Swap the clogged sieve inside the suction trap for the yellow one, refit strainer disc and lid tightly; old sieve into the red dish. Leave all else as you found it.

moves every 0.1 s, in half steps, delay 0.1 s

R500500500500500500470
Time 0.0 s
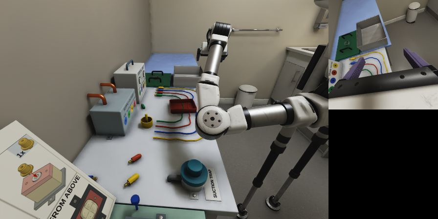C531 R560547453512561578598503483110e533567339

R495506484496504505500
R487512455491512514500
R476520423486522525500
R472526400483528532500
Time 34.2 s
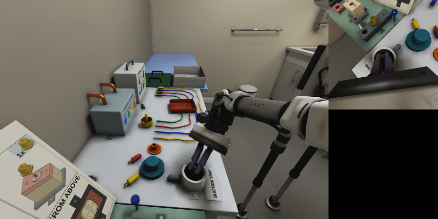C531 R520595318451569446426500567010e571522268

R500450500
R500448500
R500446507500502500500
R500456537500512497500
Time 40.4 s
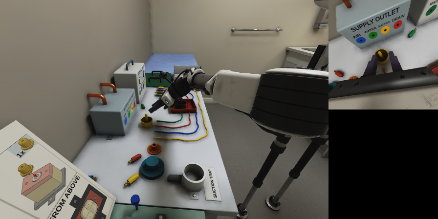C531 R483587393429567520527500596034e545525297

R486502488
R494500495
hold
hold
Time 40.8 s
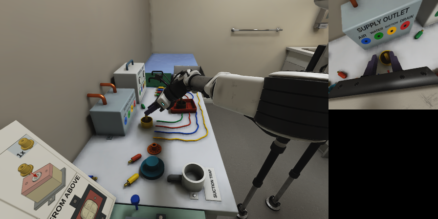C531 R480588390429568518525500597034e546526295

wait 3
R500514507
R501528514
R493536515
R484534509
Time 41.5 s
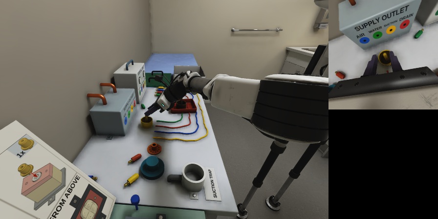C531 R480590392429568518525500597034e545528296

R482530506
R487524502
R494512502
R497504500
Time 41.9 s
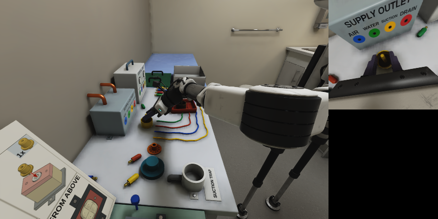C531 R477596393429568518525500597034e543533298

hold
R500500500500500500474
hold
hold
hold
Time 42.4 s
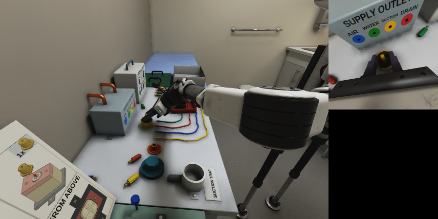C531 R477597393429568518525500597033e542533298

hold
hold
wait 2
R502476496500498500500e504480499
R507450485501494502500e513462491
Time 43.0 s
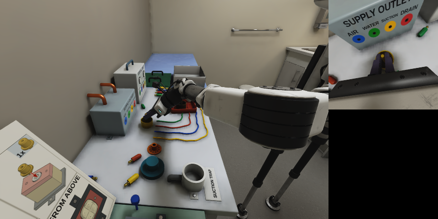C531 R477597393429568518525500597010e542533298

R523436456501482502500
R539442425500470500500
R548452406500462500500
R552458401500458500500e539458462
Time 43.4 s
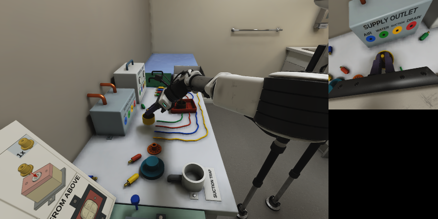C531 R481586385427567511514500599010e547525294

R555470398500456500500e535482457
R557480394499456498500e532508452
R557490392499456498500
R557496392500454500500
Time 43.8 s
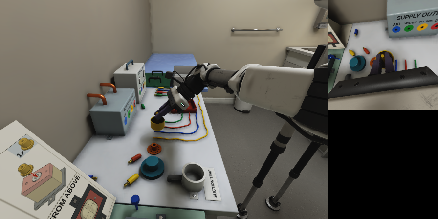C531 R492580365427567489485500599010e554522285

R560500392500454500500
R560504392500454500500
R560506392499454498500e543488464
R561510394499454498500e547476469
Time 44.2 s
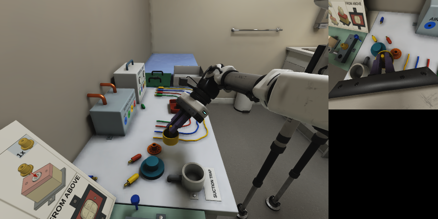C531 R504579343433567467456499590010e563521276

R559512401499458498500e547482469
R551514411500462500500e544494468
R537510436500472500500
R523506461500482500500
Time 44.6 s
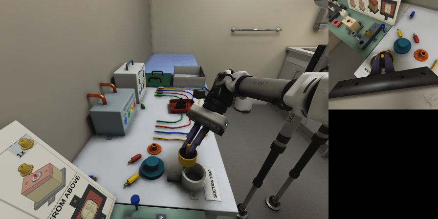C531 R516581324446567450432500573010e572518269

R511502482
R506502491499496498500
hold
hold
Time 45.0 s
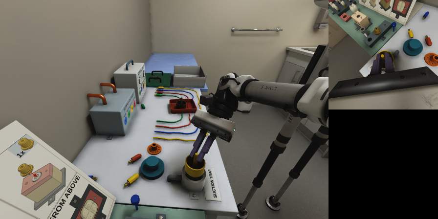C531 R520582318450567445426500567010e575519267

hold
R500512500
R498522501
R498530501
